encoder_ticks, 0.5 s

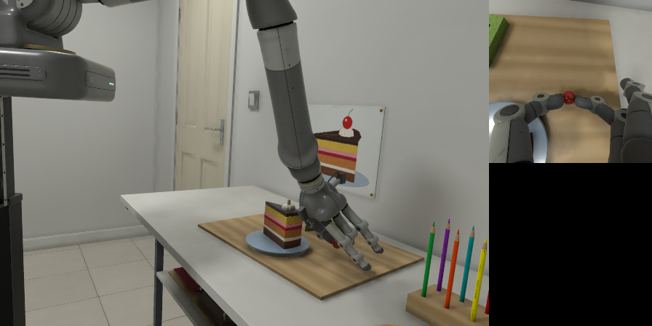R joints 7 71 15 93 2 -14 61, 722 100 46, 48 20 -85, 46 -89 5, 17, tips 0 -23 158, 30 98 175, 0 17 160, -30 109 170. Torso joints 942. Base. Camera 403 -747 365, 8 99 -15, 100 -8 6
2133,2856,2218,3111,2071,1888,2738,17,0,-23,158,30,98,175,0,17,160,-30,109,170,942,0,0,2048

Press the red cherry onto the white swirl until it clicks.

2140,2665,2229,3237,2091,1958,2729,2,0,-14,153,30,95,175,0,2,152,-30,108,170,942,0,0,2048
